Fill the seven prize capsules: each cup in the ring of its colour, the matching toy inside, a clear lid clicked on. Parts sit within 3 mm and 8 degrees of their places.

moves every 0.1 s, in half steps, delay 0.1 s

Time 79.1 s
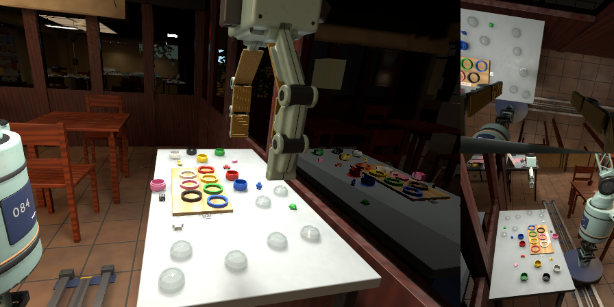C518 R510529338500600500522500402176e430361360

hold
R498502511
R497506527
R493512548
R491516567
R488518584
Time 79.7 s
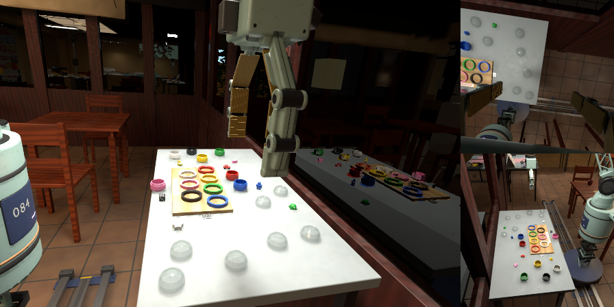C518 R509531346500600500522500402176e430360362

R486520596
R486524605
R486524605
R486524605
R484524605
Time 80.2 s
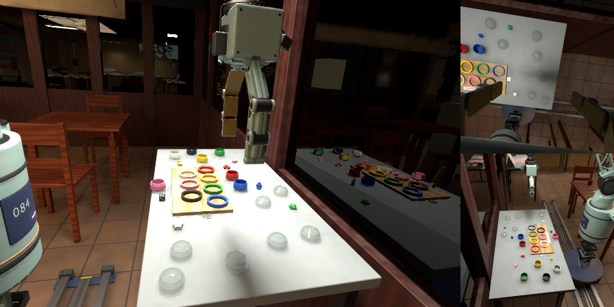C518 R506537372500600498522498402176e431360375

R484524605
R486524605
R485524603
R486524605
R486524605
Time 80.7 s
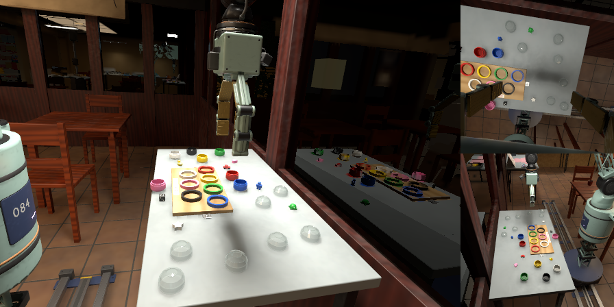C518 R502543399500600498522498402176e434362390

R486524605
R486524605
R486524605
R487524600
R488522594
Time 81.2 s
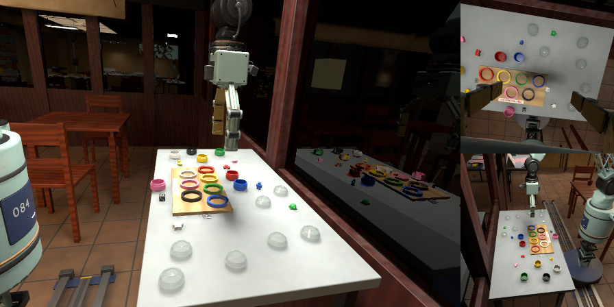C518 R498549427500600498522498402176e436365407

R489518578
R493514558
R497508535
R499504516
hold
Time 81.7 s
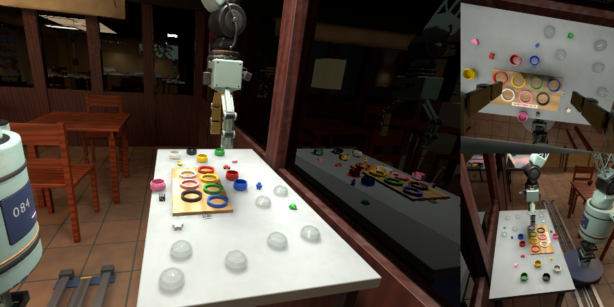C518 R496553443500600498522498402176e438369418

hold
hold
R502502500502500500460
R511516506500500500460
R523532512500500500460
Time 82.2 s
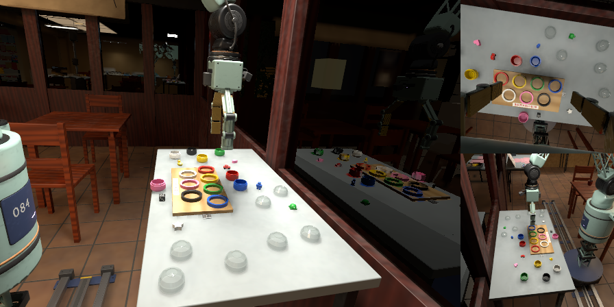C518 R496554443500600500522500402173e438369418

R536554517500500500460
R545564520502500500460
R552574525502500500460
R554576526500500498460
R550572525500500498460
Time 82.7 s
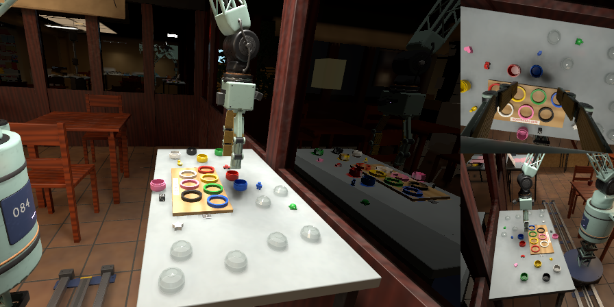C518 R507569448498600500522500402102e452381423

R543562522502500498472
R531548514
R520534508
R507516505
R502506502501500496500
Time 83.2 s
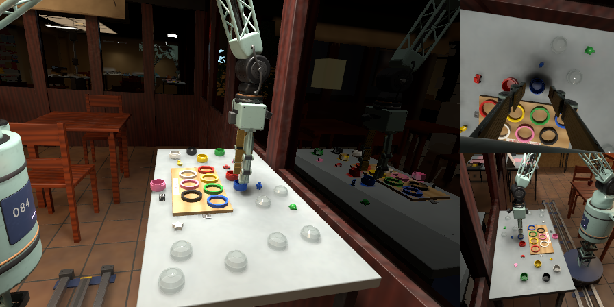C518 R516583453498600500522500402067e464395429

hold
hold
R500516500
R500530500
R500534500
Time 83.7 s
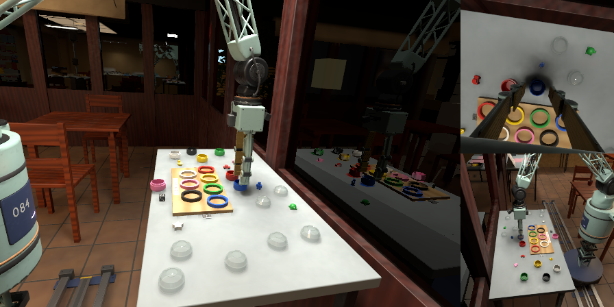C518 R516585453500600500522500402067e465396430

R500524500500500498500
R500512500
hold
hold
R500500500500500500478
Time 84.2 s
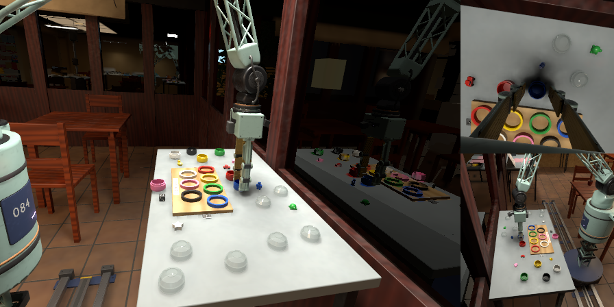C518 R516589453501600500522500402067e467399431

hold
hold
hold
hold
hold
R500480498500500500495
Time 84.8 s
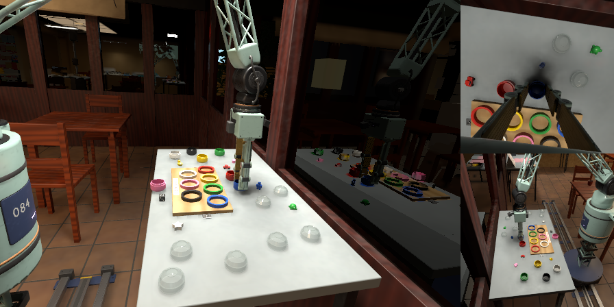C518 R516590453501600500522500402049e467399431

R497462494
R486452478
R476460460
R464468438
R455478423
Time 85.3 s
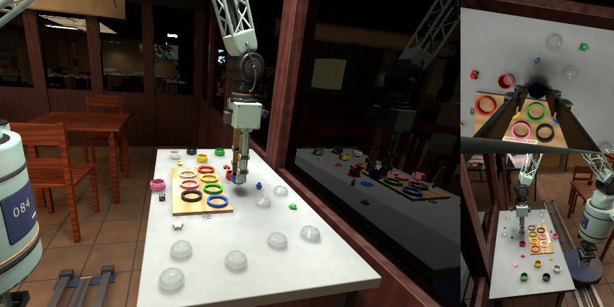C518 R512580447501600501522500402049e462392427

R451488414
R451494414
R453502424
R462508438
R474516458
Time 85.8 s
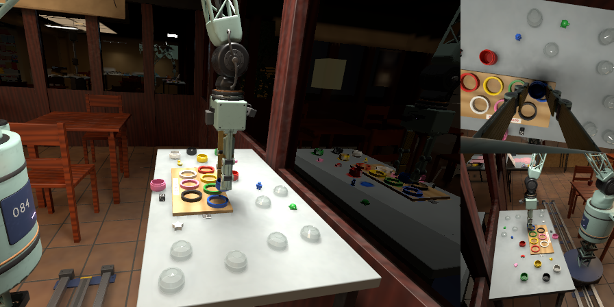C518 R500578425502600502522501402049e458383413

R485520474
R494516491
R500506498498500502500
hold
hold
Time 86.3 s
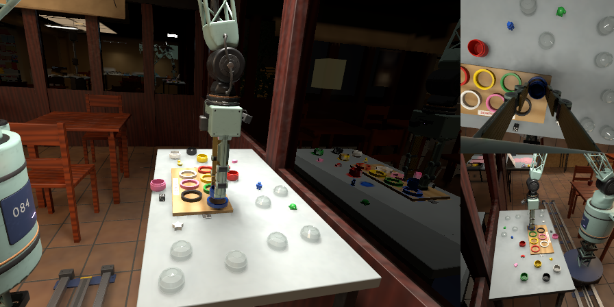C518 R497581421500600500522500402049e461385410

R500512500
R502526500
R502528500
R500520500500500500519
hold
